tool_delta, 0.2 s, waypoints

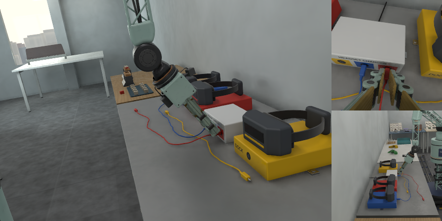R 109 377 912, 53 83 13, 23 1 -97, 11. Camera 430, -4 30 95, 99 14 0

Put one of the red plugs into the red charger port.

R500500499499499500489
